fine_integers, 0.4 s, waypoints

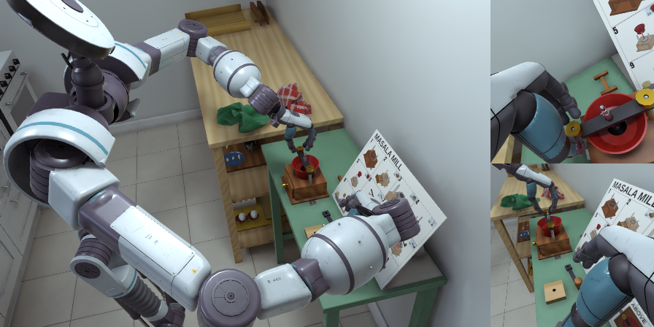R 676 -88 191, -54 19 -82, 34 94 0, 119, tips 21 -14 152, 30 130 154, 6 130 154. L 591 331 152, 1 0 -100, -95 -31 0, 29, tips 21 -33 153, 33 -82 155, 9 -83 155. Base. Camera 516 -917 1111, -8 77 -63, 99 2 -11
67613,-8759,19090,-4349,-25004,-1343,11900,2133,-1367,15188,2993,12965,15358,578,13031,15449,59086,33128,15165,25428,-18448,99,2865,2114,-3323,15346,3327,-8180,15454,920,-8276,15490,0,0,0

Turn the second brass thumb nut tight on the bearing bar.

67571,-8754,19066,-4351,-25003,-1343,11900,2124,-1353,15192,2996,12954,15362,572,13023,15453,59005,33117,15086,25464,-18455,3,1818,2114,-4023,15346,3327,-7680,15454,920,-7576,15490,-17,3,4
